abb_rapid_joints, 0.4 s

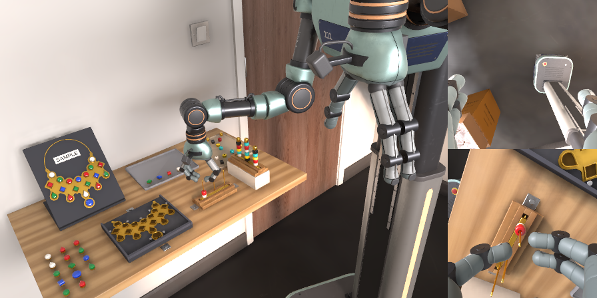R joints 8 -4 89 -4 -96 39, 462 -210 84, 1 0 -100, 78 -63 1, 18, tips 0 -19 130, 12 14 130, -12 18 131. L joints 16 99 129 -73 97 -52, 349 385 495, 0 0 -100, 0 -100 0, 126, tips 0 75 145, 12 -74 147, -12 -74 147. Torso joints 896. Base. Camera 630 745 739, -22 -84 -49, -95 29 -8
T_ROB_R: MoveAbsJ [7.7,-4.2,88.9,-4.2,-96.1,38.8], vmax, fine, tool0;
T_ROB_R: g_MoveTo 18.3;
T_ROB_R: Set_thumb [0.0,-19.2,129.7];
T_ROB_R: Set_index [11.5,14.3,130.0];
T_ROB_R: Set_middle [-11.5,18.1,131.3];
T_ROB_L: MoveAbsJ [16.2,99.2,128.5,-72.7,97.1,-51.7], vmax, fine, tool0;
T_ROB_L: g_MoveTo 126.1;
T_ROB_L: Set_thumb [0.0,75.1,145.4];
T_ROB_L: Set_index [11.5,-74.1,146.5];
T_ROB_L: Set_middle [-11.5,-74.1,146.5];
Set_torso [896.2];
Set_base [0.0,0.0,0.0];

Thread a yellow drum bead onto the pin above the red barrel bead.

T_ROB_R: MoveAbsJ [3.7,11.2,97.9,11.6,-101.3,41.2], vmax, fine, tool0;
T_ROB_R: g_MoveTo 20.8;
T_ROB_R: Set_thumb [0.0,-18.9,129.8];
T_ROB_R: Set_index [11.5,18.1,130.0];
T_ROB_R: Set_middle [-11.5,18.2,130.3];
T_ROB_L: MoveAbsJ [16.2,99.2,128.6,-72.7,97.1,-51.7], vmax, fine, tool0;
Set_base [0.1,0.0,0.0];
